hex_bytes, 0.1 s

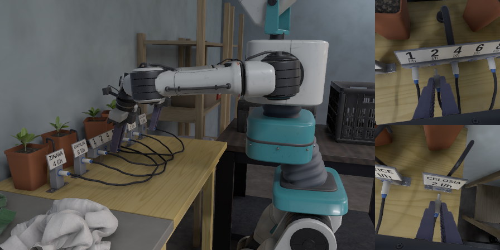R -158 356 1464, -28 95 13, 29 -5 95, 12. L -261 355 1134, -27 94 22, 29 -13 95, 12. Base. Camera 413, 0 23 97, 100 -1 0

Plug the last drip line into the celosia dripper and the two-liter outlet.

82680180D800800800FFF82780180E800800800FFF800800800
